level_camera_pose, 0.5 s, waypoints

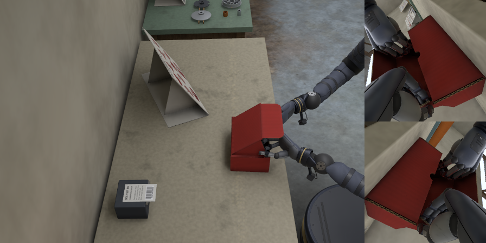R 235 1141 1206, -97 6 23, -24 -6 -97, 0, tips 15 37 124, 20 50 124, 4 50 125, -12 55 120, -27 51 109. L 216 1142 1028, -100 6 -4, 5 7 -100, 4, tips 13 -31 124, 20 -48 125, 4 -52 123, -13 -57 121, -28 -54 109. Base. Camera 1251, -5 69 72, 100 7 0
R559785552403506523476494403000t500500500i500500500m500500500r500500500l500500500 L554785507400506496505507400004t500500500i500500500m500500500r500500500l500500500 B500500500

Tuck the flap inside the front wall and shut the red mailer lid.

R558785552403506523476494403000t501514495i500491496m500496498l500500499 L554786507400506496505507400029t502506500i501479501m500484501r500488500l500483500
